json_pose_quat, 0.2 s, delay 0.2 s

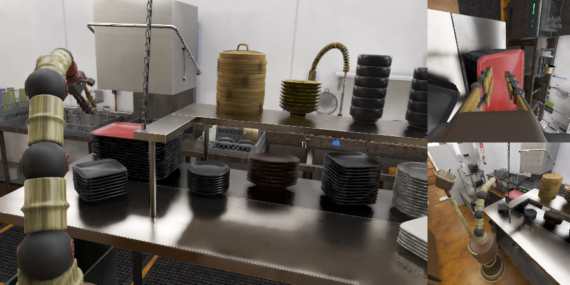R 825 217 327, 61 -11 -79, 77 -15 62, 28. Camera -683 -453 643, 96 7 -28, 9 -100 4
{"arm": {"position": [0.825, 0.217, 0.327], "rotation": [0.249, 0.728, 0.603, 0.211], "gripper": 0.028}}

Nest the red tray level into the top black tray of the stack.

{"arm": {"position": [0.826, 0.218, 0.324], "rotation": [0.247, 0.729, 0.603, 0.207]}}
